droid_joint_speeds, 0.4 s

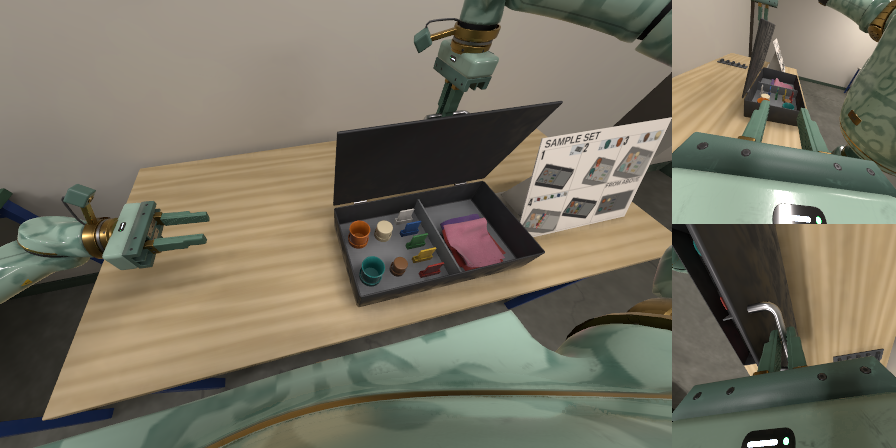R joints 117 50 -108 80 -114 114 -99, 522 -356 340, -3 -1 -100, 100 -2 -3, 10. L joints 47 66 -62 104 -39 65 -117, 403 169 265, -3 -99 -11, -100 2 1, 40. Torso joints 378. Base. Head -14 55. Camera 123 -18 604, 56 -14 -82, -24 -97 0

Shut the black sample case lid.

[0.06, 0.24, 0.01, 0.44, -0.04, 0.02, 0.20, 0.94, 0.00, 0.00, 0.00, 0.00, 0.00, 0.00, 0.00, 0.64, 0.000, 0.000, 0.000, 0.000, 0.00, 0.00]
